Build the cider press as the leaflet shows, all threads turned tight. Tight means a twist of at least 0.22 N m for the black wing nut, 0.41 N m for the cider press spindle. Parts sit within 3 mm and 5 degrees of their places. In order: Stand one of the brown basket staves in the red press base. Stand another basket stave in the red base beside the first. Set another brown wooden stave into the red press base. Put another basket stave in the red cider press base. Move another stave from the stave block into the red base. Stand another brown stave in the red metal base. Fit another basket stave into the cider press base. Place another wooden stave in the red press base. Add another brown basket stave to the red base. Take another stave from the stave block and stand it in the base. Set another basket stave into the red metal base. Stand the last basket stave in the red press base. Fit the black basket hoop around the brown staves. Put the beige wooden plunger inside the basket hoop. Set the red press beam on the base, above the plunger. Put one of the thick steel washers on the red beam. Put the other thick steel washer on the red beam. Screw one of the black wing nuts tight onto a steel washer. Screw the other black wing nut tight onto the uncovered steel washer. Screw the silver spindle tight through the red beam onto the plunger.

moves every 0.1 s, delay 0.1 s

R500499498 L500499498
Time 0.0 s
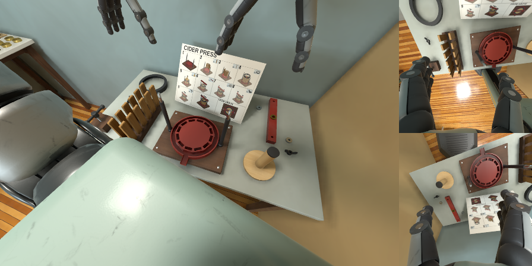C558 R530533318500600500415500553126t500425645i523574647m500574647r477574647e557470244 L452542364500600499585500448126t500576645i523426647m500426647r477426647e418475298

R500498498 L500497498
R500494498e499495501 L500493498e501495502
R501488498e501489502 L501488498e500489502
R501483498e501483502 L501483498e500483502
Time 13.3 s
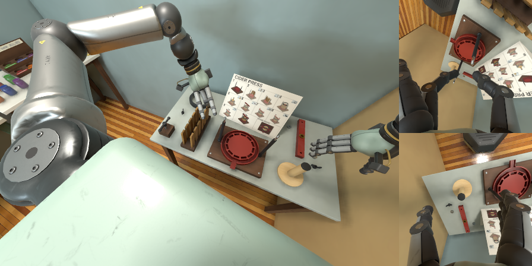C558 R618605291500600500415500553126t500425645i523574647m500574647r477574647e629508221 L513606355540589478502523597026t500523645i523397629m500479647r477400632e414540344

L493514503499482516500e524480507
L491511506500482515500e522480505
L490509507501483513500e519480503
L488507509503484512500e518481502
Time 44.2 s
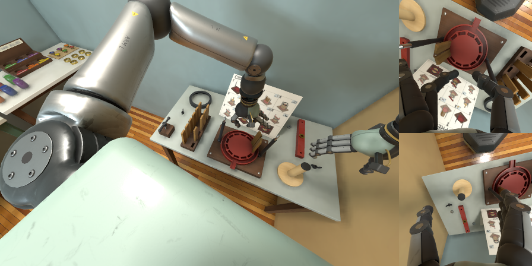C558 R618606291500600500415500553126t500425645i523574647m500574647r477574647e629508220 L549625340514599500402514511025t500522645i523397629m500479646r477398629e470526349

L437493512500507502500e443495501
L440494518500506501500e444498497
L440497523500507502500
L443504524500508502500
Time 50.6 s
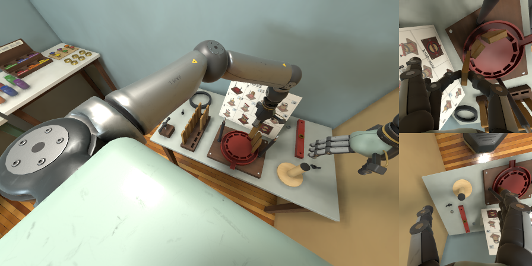C558 R618607291500600500415500553126t500425645i523574647m500574647r477574647e629509221 L581645354507600505419509442005t500511644i523413641m500489646r477421645e507549335

hold
hold
L497499499
L497499500
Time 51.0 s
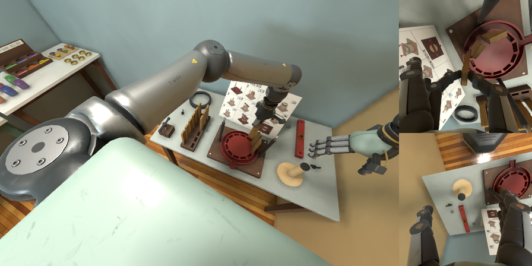C558 R618607291500600500415500553126t500425645i523574647m500574647r477574647e629509221 L581645354507600505419509442005t500511644i523413641m500489646r477421645e506549335

L497499500
hold
hold
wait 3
L497501498500500501500
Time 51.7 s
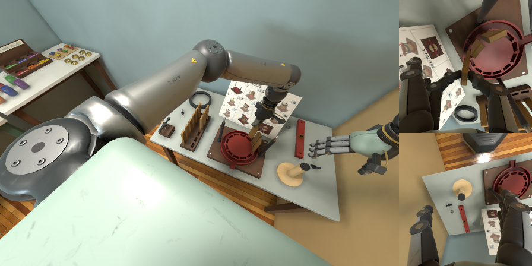C558 R618607291500600500415500553126t500425645i523574647m500574647r477574647e629509221 L580645355507600506419509442005t500511644i523413641m500489646r477421645e506549336

L496502496e505498497
L496502495e503498499
L497500496e501501499
L496501497
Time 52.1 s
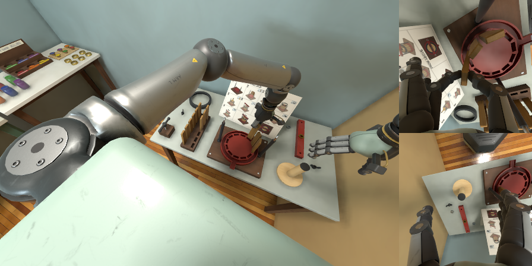C558 R618607291500600500415500553126t500425645i523574647m500574647r477574647e629509221 L579646353506600506419508442005t500511644i523413641m500489646r477421645e506548336

L496501498
hold
hold
L498499499
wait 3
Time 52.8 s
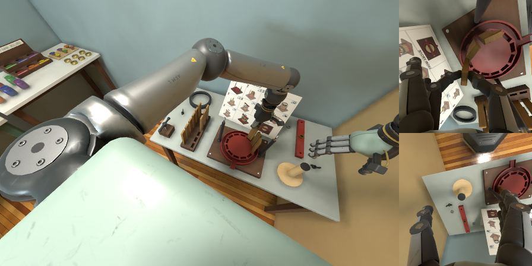C558 R618607291500600500415500553126t500425645i523574647m500574647r477574647e629509221 L579647353506600506419508442005t500511644i523413641m500489646r477421645e505548336

L498501499
L499503499
L499506499
L499507500
L498509500
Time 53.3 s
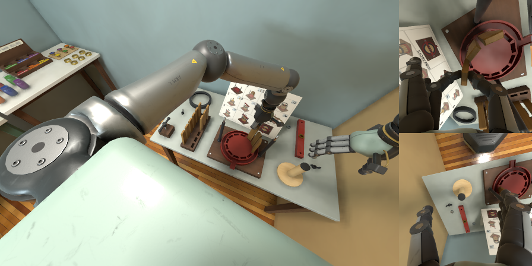C558 R618607291500600500415500553126t500425645i523574647m500574647r477574647e629509221 L579648353506600505419508442005t500511644i523413641m500489646r477421645e506549336

L498510499
L497510498
L498509498
L498505499
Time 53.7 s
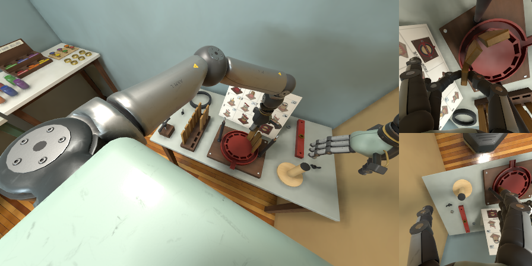C558 R618607291500600500415500553126t500425645i523574647m500574647r477574647e629509221 L579653353506600505419508442005t500511644i523413641m500489646r477421645e506552335

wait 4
Lt500483492m500528485
Lt500494497m500510496
L498498500t500501500m500500501
Lm500499500
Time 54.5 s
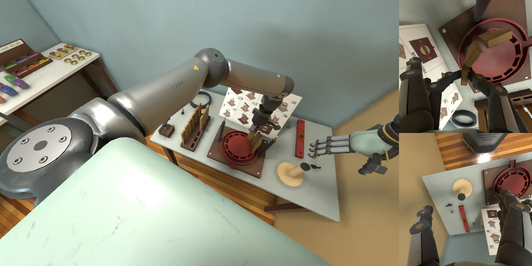C558 R618607291500600500415500553126t500425645i523574647m500574647r477574647e629509221 L579654353506600506419508442006t500512644i523413641m500488646r477421645e507553335

L499499499
Lt500500499m500500499
L498498499t500503499m500498499
L498494500501502500500t500508500i500495497m500494500r500492496
